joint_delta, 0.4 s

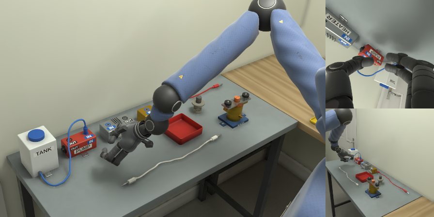R joints 116 23 -125 118 -44 -34 45, 829 10 82, 68 20 -70, -55 77 -31, 26, tips 0 -25 159, 15 24 160, -15 24 160. Torso joints 607. Base. Camera -104 751 1072, 56 -61 -56, -70 -71 6

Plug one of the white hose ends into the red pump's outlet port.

R524506502491493668386500t500499500i500501500m500501500 B500500500
